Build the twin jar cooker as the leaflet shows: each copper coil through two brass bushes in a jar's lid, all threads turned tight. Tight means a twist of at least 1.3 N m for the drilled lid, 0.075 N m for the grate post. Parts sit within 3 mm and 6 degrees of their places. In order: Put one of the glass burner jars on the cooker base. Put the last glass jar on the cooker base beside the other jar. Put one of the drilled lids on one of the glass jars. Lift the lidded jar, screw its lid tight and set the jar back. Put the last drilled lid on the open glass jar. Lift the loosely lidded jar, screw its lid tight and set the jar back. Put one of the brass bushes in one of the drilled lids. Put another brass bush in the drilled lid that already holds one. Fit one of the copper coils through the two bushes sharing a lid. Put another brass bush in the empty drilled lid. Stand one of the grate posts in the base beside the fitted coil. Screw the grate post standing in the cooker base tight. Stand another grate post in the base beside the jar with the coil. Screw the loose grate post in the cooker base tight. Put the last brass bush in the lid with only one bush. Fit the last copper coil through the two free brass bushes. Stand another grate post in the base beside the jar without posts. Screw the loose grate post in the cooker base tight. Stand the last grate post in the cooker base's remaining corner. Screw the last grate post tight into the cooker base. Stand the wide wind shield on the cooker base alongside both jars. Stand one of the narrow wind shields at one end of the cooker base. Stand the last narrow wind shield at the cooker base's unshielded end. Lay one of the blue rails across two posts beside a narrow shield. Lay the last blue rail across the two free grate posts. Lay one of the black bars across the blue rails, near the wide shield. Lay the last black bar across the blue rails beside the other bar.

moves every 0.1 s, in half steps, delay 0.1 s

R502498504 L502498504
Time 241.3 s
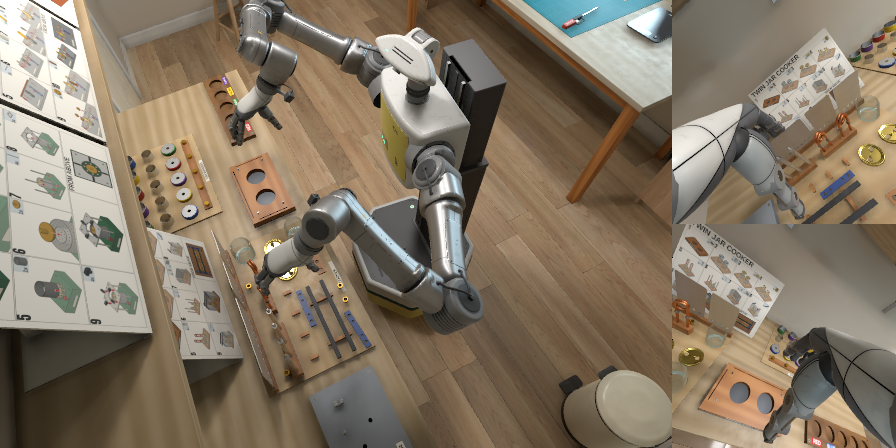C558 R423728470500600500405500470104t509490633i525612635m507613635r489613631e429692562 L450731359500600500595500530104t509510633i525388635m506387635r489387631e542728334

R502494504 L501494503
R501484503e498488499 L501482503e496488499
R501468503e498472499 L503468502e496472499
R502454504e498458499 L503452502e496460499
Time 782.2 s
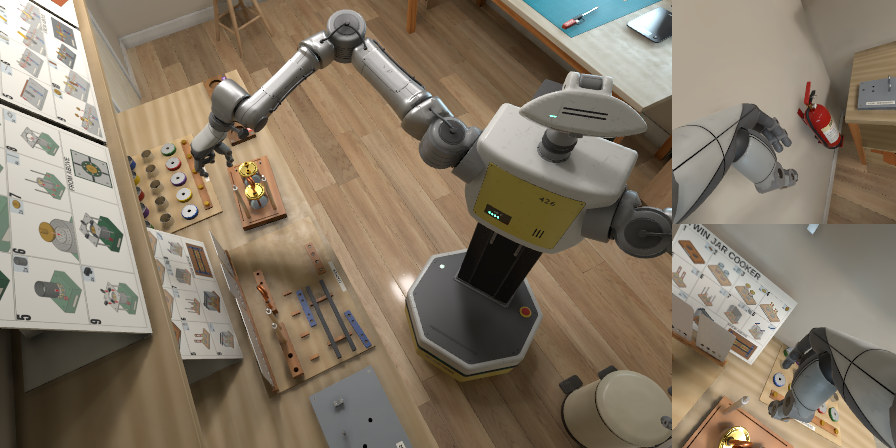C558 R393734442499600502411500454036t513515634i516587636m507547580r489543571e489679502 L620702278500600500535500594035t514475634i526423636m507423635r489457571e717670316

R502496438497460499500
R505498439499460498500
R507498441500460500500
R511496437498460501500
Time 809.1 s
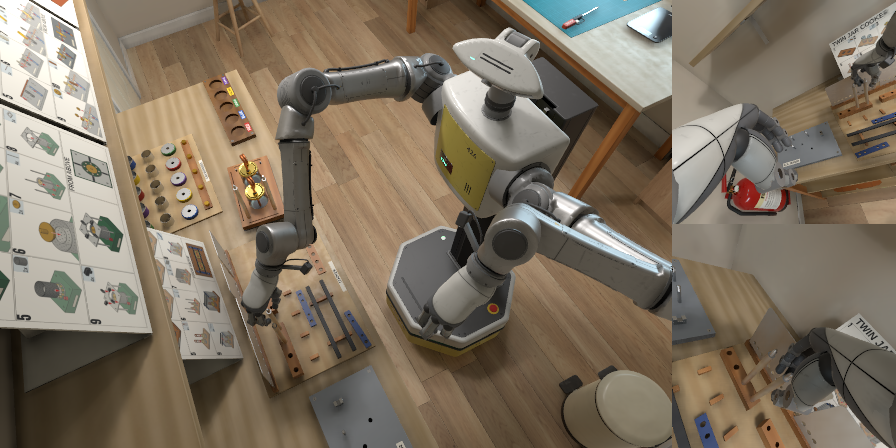C558 R432762347500600500442500419021t515532634i525569635m507569635r489543571e466672446 L530702319500600500577500564035t514475634i526423636m507423635r489457571e633670305

Rt501503500i500495500m500496500
Rt500503500i500495500m500496500
Rt500503500i500495500m500496500
Rt500503500i500495500m500495500
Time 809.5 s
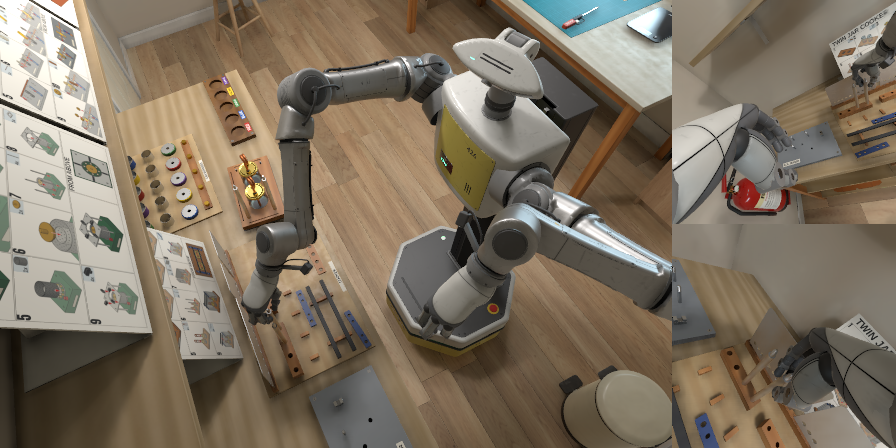C558 R433762347500600500442500419011t516536634i526562636m507564635r489543571e466672446 L530702319500600500577500564035t514475634i526423636m507423635r489457571e633670305

Rt501503500i500495500m500495500
Rt501503500i500494500m500495500
Rt500501500i500499500m500499500
R502498504t501507498i499497498m500498498r500500499
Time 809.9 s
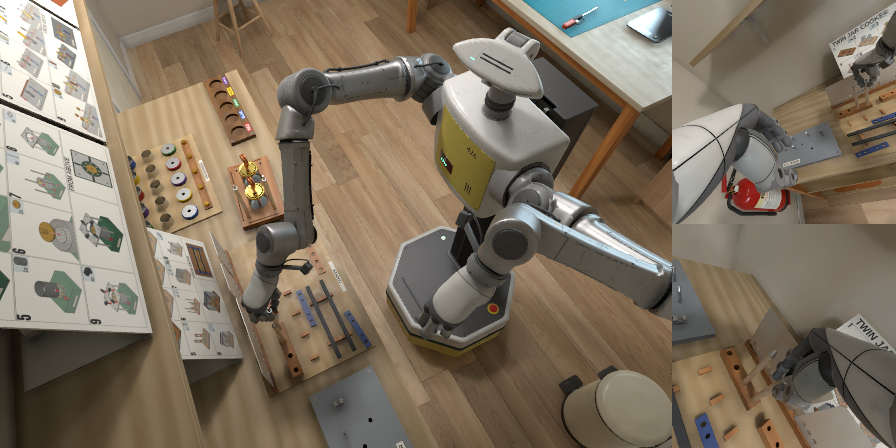C558 R433762347500600500442500419006t516537635i526557636m507560636r489543571e466672446 L530702320500600500577500564035t514475634i526423636m507423635r489457571e633670305

Rt501514495i498495497m500495497r500500497
Rt502517494i498493497m499493496
Rt501515495r500500497
Rt500510497i499494498m500494498r500500497
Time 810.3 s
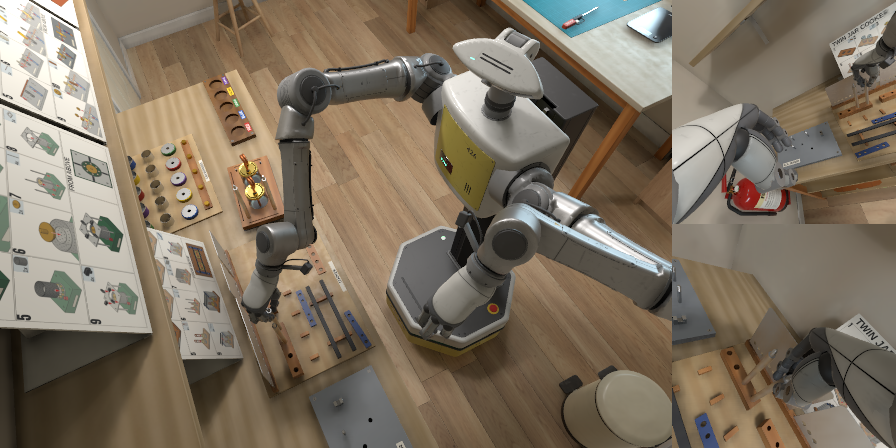C558 R433762347500600500442500419003t517540633i525558635m506560635r489543568e466672446 L530702319500600500577500564035t514475634i526423636m507423635r489457571e633670305

Rt500509497r500500497
Rt500509497r500500497
Rt500510497m499494497r500501497
Rt500511497r500501497
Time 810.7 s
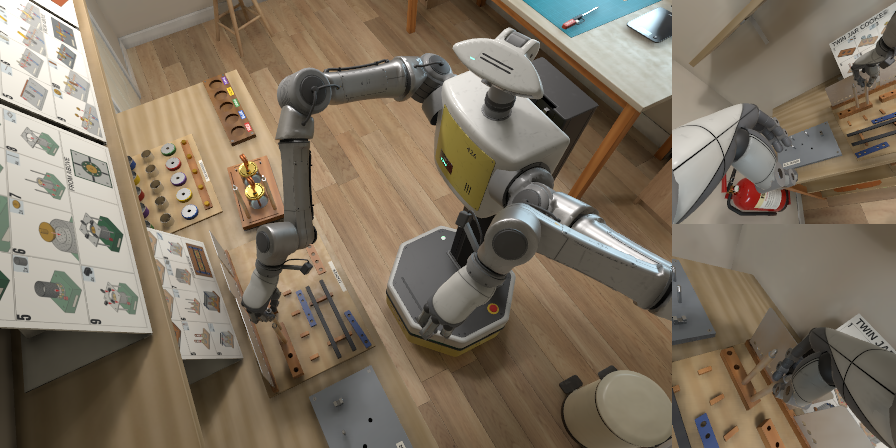C558 R433762347500600500442500419003t517539634i526557635m507560635r489544564e466672446 L530702319500600500577500564035t514475634i526423636m507423635r489457571e633670305

R502488504t500511497
R502472504t500511496m500494497r500501498
R502456504t500511496
R500450506t500512496r500501499
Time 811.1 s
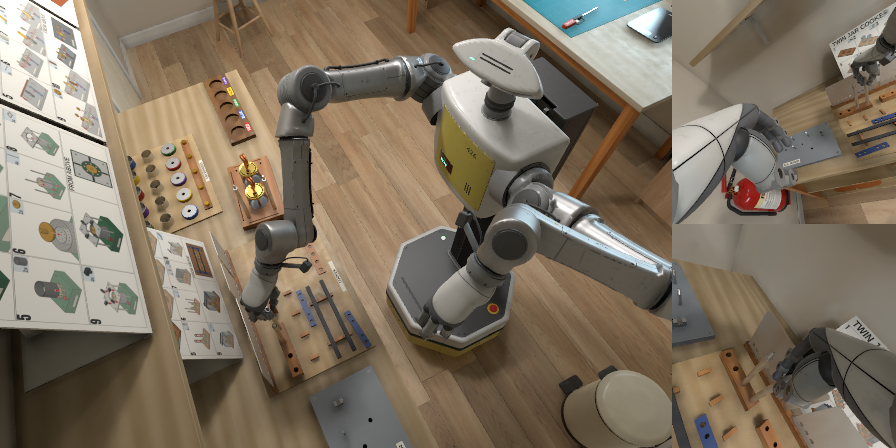C558 R433758347500600500442500419003t517539634i526557635m506560635r489545561e466669447 L530702319500600500577500564035t514475634i526423636m507423635r489457571e633670305

R493452523500498500500t500512496m500493497r500502499e503474518
R478460552500494500500t500512496e491472543
R464468583500492500500t500513496i498494498e480476571
R455468599500490500500t500514495m499492496e477480584
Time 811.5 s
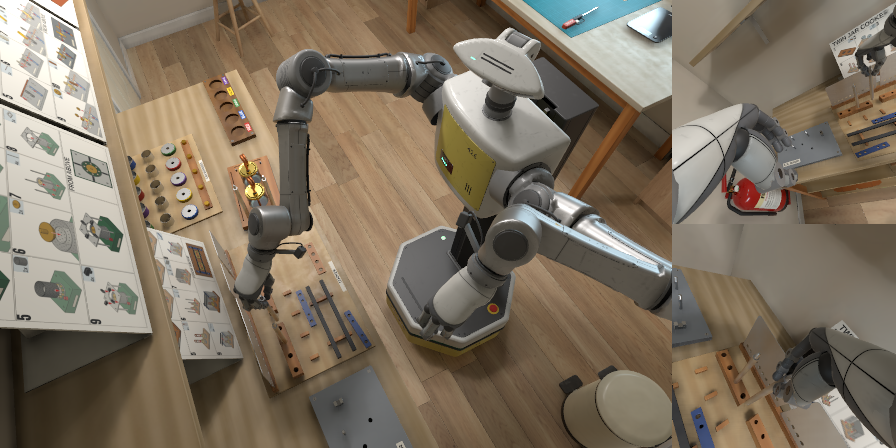C558 R430750353499600500444500417003t517539634i526557635m507560635r489547560e466664452 L530702319500600500577500564035t514475634i526423636m507423635r489457571e633670305

R454470603501490499500t500514495i498493497e479486588
R453470602501490499500t500514495e481492588
R453474602501488499500t500514495e482500590
R451476604501488499500t500514495e482508590
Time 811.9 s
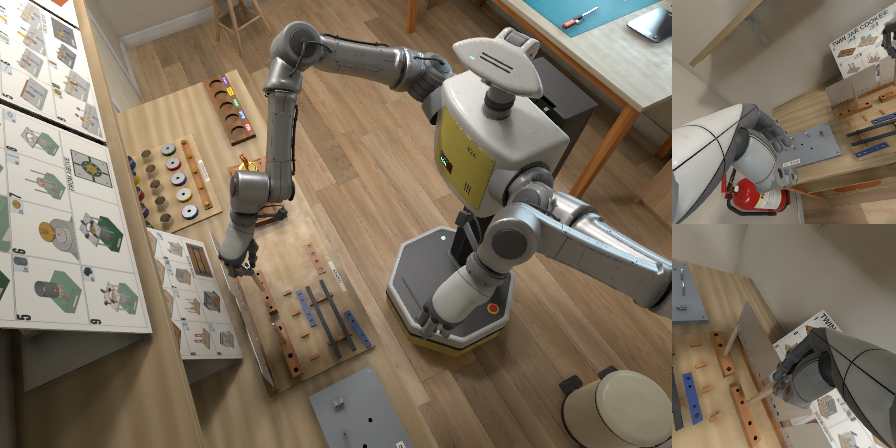C558 R418744376500600500451500413002t517540634i526557635m506560635r489547560e461660475 L530702320500600500577500564035t514475634i526423636m507423635r489457571e633670306

R451480606501488499500t500514495e482518590
R451486606501486499500t500514495e483528589
R451490606500486500500t500514495
R450492605500486500500t500514495
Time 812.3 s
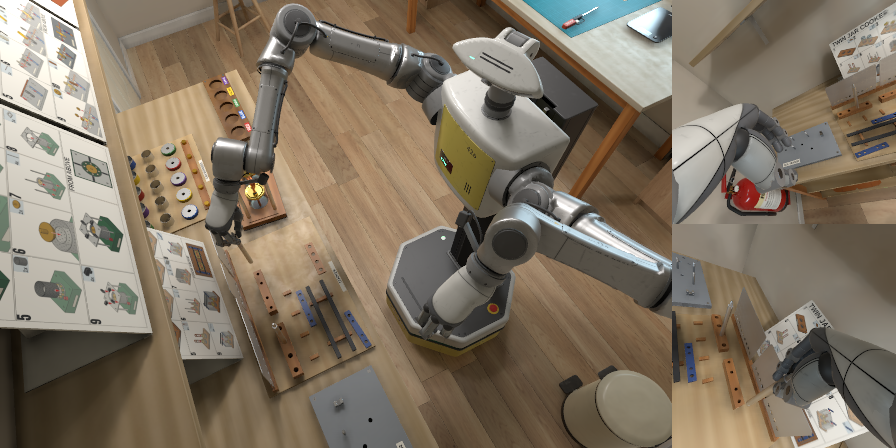C558 R408741397500600500459500409002t517540633i526557635m506560635r489547560e458664495 L530702320500600500577500564035t514475634i526423636m507423635r489457571e633669306

R450494605501486499500t499514495m500492496
R450496605501484499500t499514495e493542566
R451498606501484499500t499514495e497540558
R453498608500482500500t499514495e499538552
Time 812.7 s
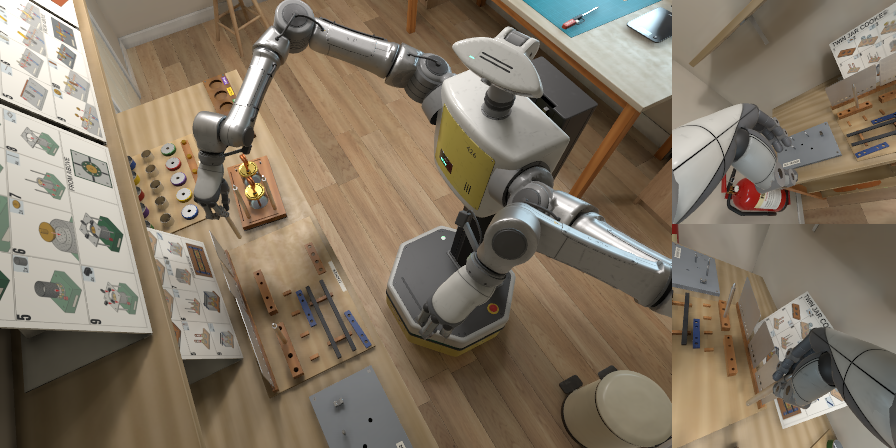C558 R398740418500600500469500405002t517540634i526557635m506560635r489547560e457672510 L530702320500600500577500564035t514475634i526423636m507423635r489457571e633669306

R457498609500482500500t499514495
R460500609501480499500t499514495
R463502609503478500500t499514495
R466506608501474501500t499514495e496536523
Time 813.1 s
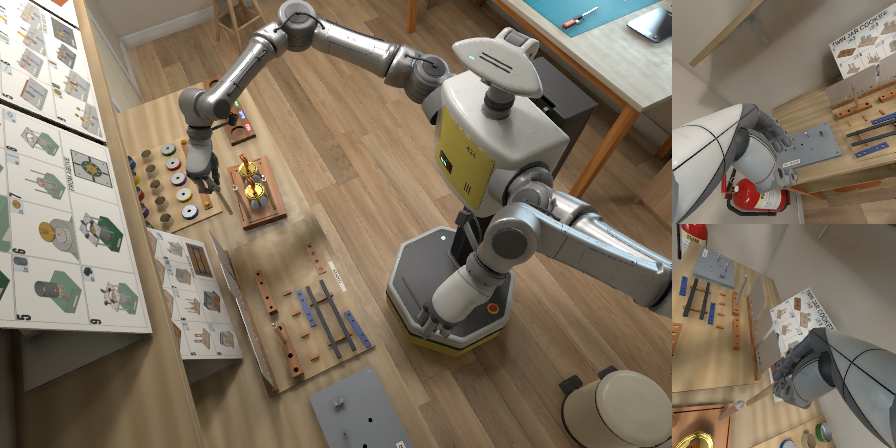C558 R390740437500600500481500402002t517540634i526557635m506560635r489547560e457678519 L530702320499600500577500564035t514475634i526423636m507423635r489457571e633670306

R469506611500472500500t499514495e497532516
R471506611501472499500t499514495e493532505
R474506611501472499500t499514495e491528495
R476508609501472499500t498514495
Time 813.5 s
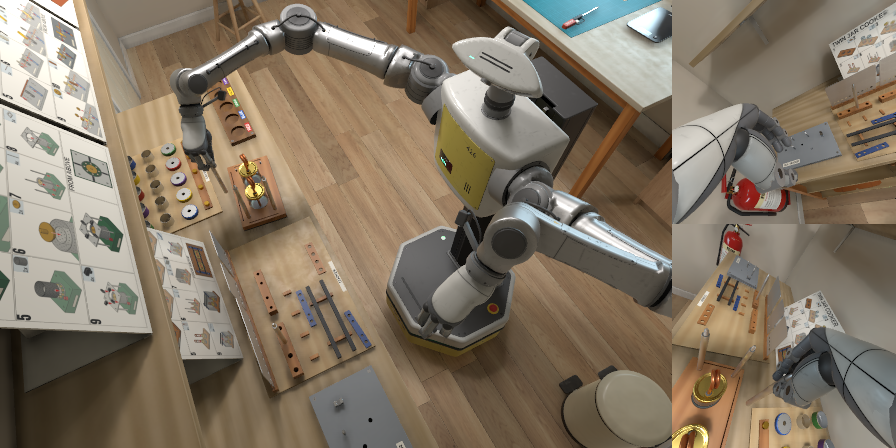C558 R383742460500600500501500400002t517540633i526557635m506560635r489547560e457684524 L529702320500600500577500564035t514475634i526423636m507423635r489457571e633669306

R481512603501470499500t498514495i498494498
R493518595503468500500t498514495
R506522580503468500500t498514495
R517526571503470500500t498514495
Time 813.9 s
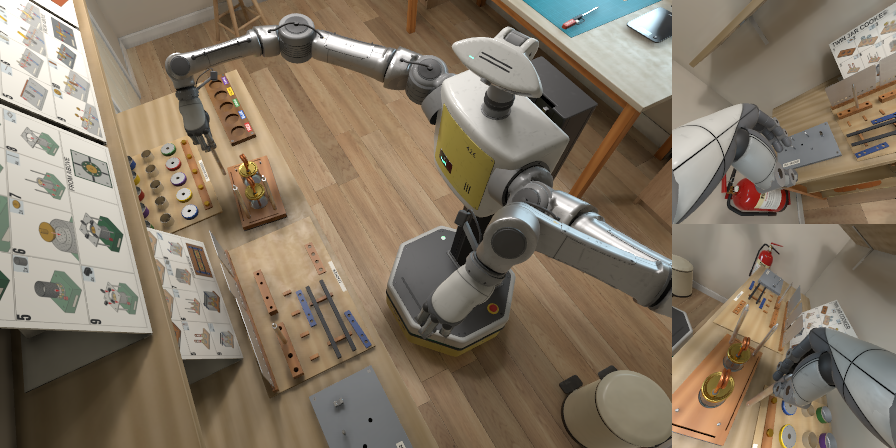C558 R380746482499600499525499403003t517540633i525557635m506560635r489547560e455692523 L529702320500600500577500564035t514475634i526423636m507423635r489457571e633669306

R521524558503474500500t498514495
R520522547504478498500t498514495
R516514530503484497500t498514495
R509506514501492499500t498514495
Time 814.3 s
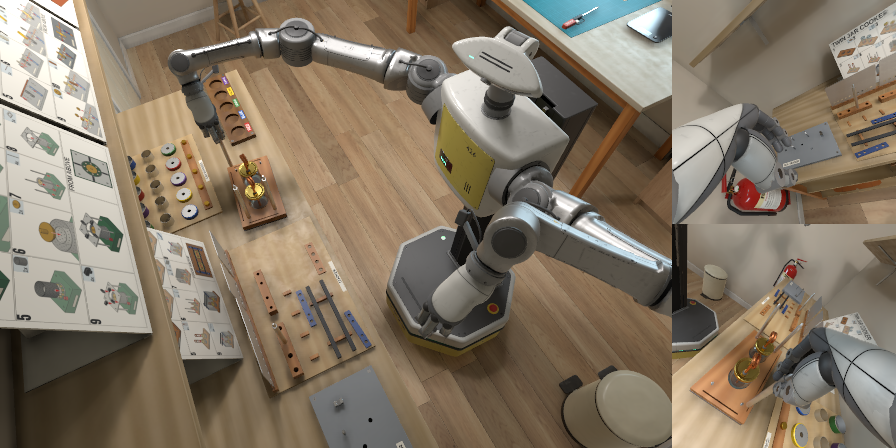C558 R383750492500600500539500408003t517540633i525557635m506560635r489547560e455694524 L530702320500600500577500564035t514475634i526423636m507423635r489457571e633669306

Rt498514495
R504498498t497514495
Rt497514495
Rt497514495
